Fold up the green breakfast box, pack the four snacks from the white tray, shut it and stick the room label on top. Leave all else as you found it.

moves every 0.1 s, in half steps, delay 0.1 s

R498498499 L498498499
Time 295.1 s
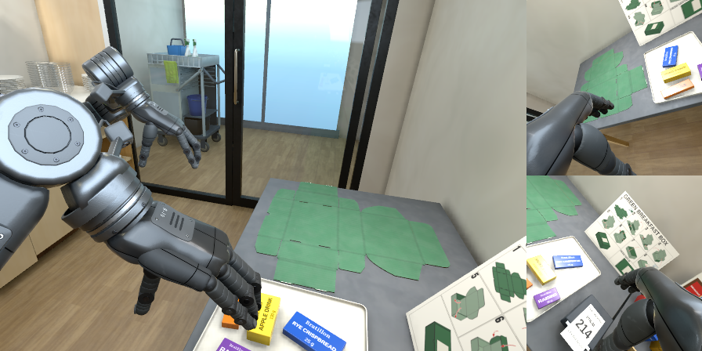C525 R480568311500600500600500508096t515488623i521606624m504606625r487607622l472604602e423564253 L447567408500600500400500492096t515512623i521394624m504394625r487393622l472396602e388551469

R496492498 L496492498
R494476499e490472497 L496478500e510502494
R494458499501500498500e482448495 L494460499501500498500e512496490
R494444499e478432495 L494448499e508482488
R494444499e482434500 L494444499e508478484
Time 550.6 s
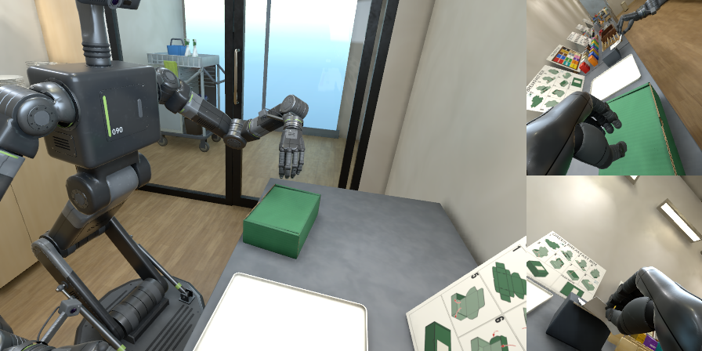C525 R456609310584550478548413487000t515543623i520552626m503552626r489546620l473549610e340602366 L520596461498599484512517598020t515471624i521436626m504436625r487435622l473433609e478590537

R443460515e439476509
R444460516e443474511
R452454514e449470507
R466444509
R478436507
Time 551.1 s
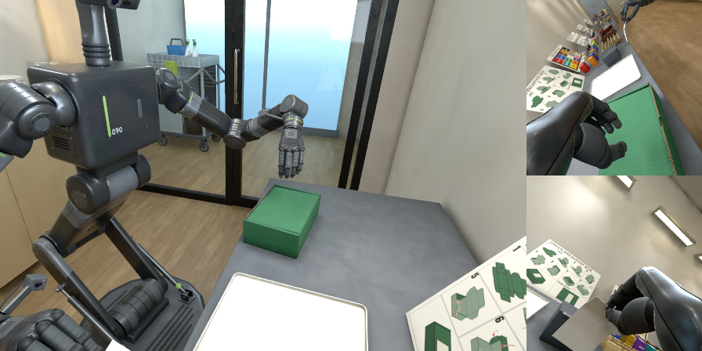C525 R444599314584550478548413487000t515543623i520552626m503552626r489546620l473549610e328596367 L519595461498599483512517598020t515471624i521436626m504436625r487435622l473433609e478590537

R483432507
R488446505
R494472503
R499492502
R502498501
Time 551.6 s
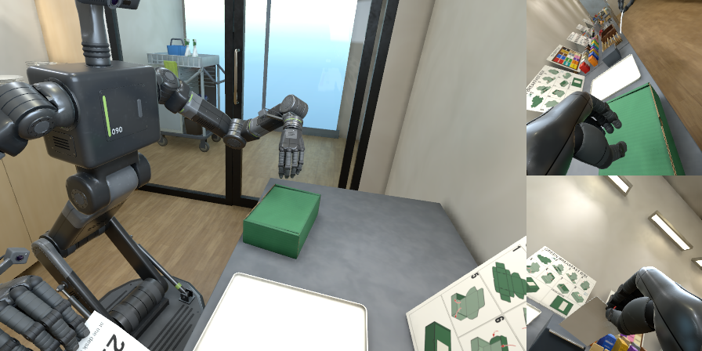C525 R440587315584550478548413487000t515543623i520552626m503552626r489546620l473549610e321587365 L519595461498599484512517598020t515471624i521436626m504436625r487435622l473433609e478590537

hold
hold
R522498541t503526487i499479490 L505500503
R545498578497502501500 L510502503
R558498600496504503500 L514502503
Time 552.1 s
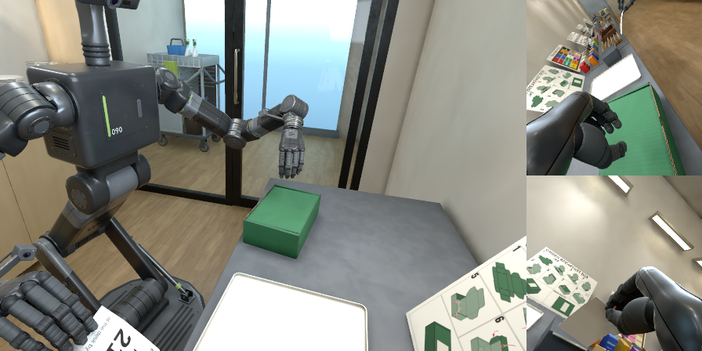C525 R445587322584550477548413487000t515543623i522552626m503552626r489546620l473549610e322589365 L520596461498599484512517598020t515471624i521436626m504436625r487435622l473433609e478590536

R559496598496504503500 L516502504
R557496599497504501500 L514500503
R558498598496504500500 L512500502500502500500
R558498598e550536499 L512502502
R558498598497502501500e558534496 L512502502
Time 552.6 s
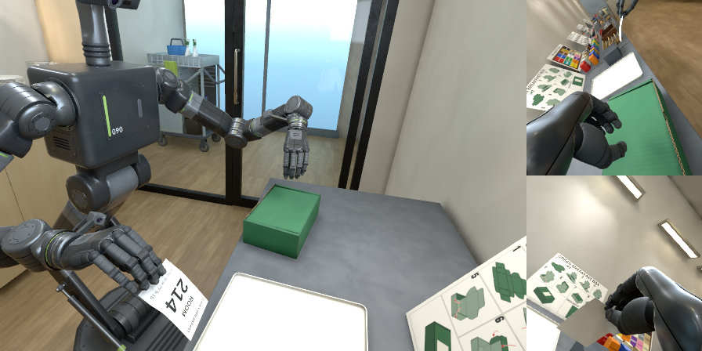C525 R460587347582550472549413488000t515543623i522552626m503552626r489546620l473549610e332597366 L524596461497599484513517598020t515471624i521436626m504436625r487435622l473433609e479588535

R556498597497502501500m502489494 L512502502
R555498598496502503500 L512500502
R556498597496502503500 L514502503
R556498597497504501500 L512500502
R556498597497504501500e589554551 L512502502
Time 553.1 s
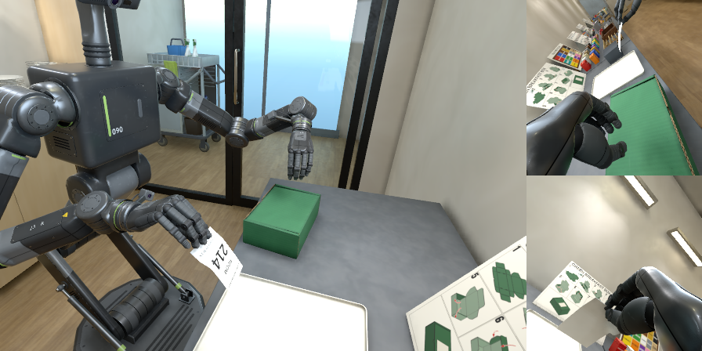C525 R475587371580550468550414489000t515543623i522552626m503552626r489546620l473549610e352610371 L527597461497599484513517598020t515471624i521436626m504436625r487435622l473433609e480587534

R554498596497502501500e588546557 L512502504498502499500
R556500597497502501500e586542565 L512500504
R556500597497502501500 L511500501
R555498598496502500500 L511500501
R554496596497502501500e580516567 L511500501
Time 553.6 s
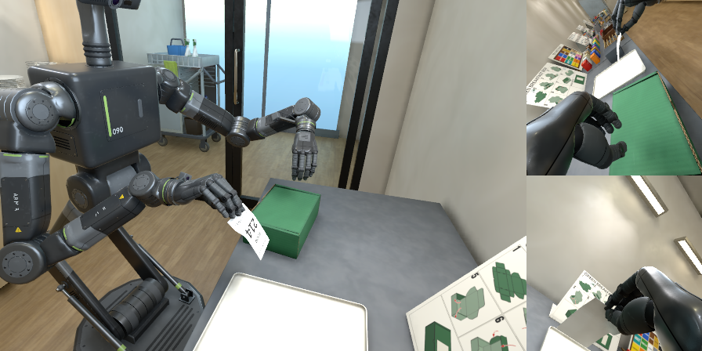C525 R490587396579550465550414490000t515543623i522552626m503552626r489546620l473549610e374621389 L531598462497598483514517597020t515471624i521436626m504436625r487435622l473433609e481586533

R554498596497502501500e588498534 L511500501
R556498597497502501500i497479489m502488493e597484512 L511500501
R553500593497502501500e592480523 L512500499
R553498593497504501500e581484551 L512500499
R552498595e572486569 L511500501500502500500
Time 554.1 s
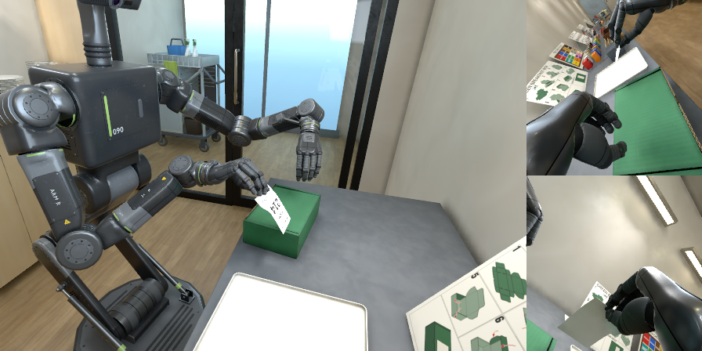C525 R505587421577550461551414491000t514542623i521552626m501551625r489546620l473549610e397618399 L534598462497598483514517597020t515471624i521436626m504436625r487435622l473433609e483585531

R554496596497502501500e580474555 L508500502
R554498596496502503500e592456535 L509498500
R551500588497502501500e594444524 L510498498
R533522553m504488493e561458505 L512500499
R511542517500500500500e528478485 L509500500
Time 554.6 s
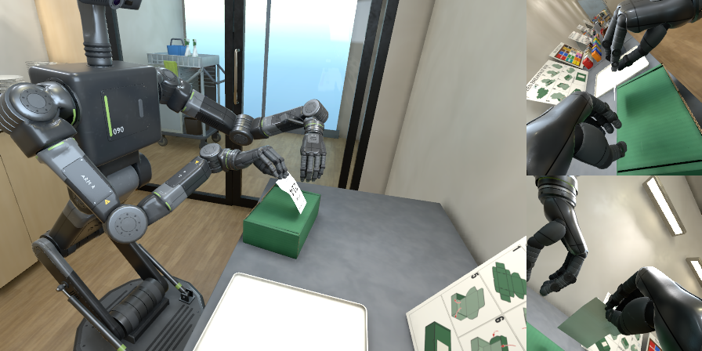C525 R518589443576549458551414492000t515542623i521552626m502551625r489546620l473549610e417608408 L538599463497598483515518597020t515471624i521436626m504436625r487435622l473433609e484583529

R494554499e508492475 L509500500
R486550502501500503500e504494479 L505500494
R478550507502500505500e503496486 L491506473
R474548511503500506500e502496488 L472512449
R469544511504502509500e502496492 L462516435
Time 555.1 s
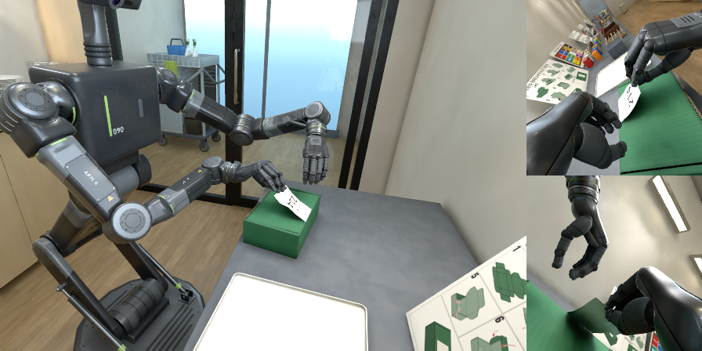C525 R515603444575552458553416491000t515542623i521552625m503551625r489546620l473549610e418607402 L537601458497598483515518597020t515471624i521436626m504436625r487435622l473433609e484584527

R470540509505502512500e505496496 L460516430
R480524508504502509500e503498499 L460516430
R492508503 L463520436
Rt502526487m502488493 L472534454
L483550473
